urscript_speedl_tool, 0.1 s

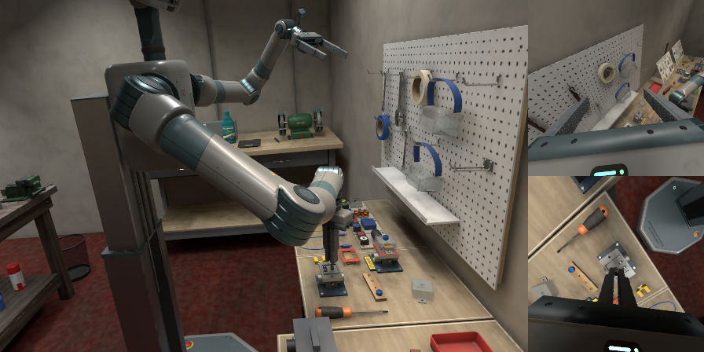R 158 596 938, 0 100 0, -71 0 71, 9. L 259 7 1355, 63 46 -63, -70 0 -71, 128. Base. Camera 700, -3 32 95, 100 9 0

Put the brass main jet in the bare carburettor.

speedl(in_tool([0.002, 0.000, 0.028, 0.00, 0.00, 0.00]), a=5) # right
rq_move(255) # right
speedl(in_tool([0.000, 0.000, 0.000, 0.00, 0.00, 0.00]), a=5) # left
rq_move(0) # left
set_base([0.000, 0.000, 0.00])
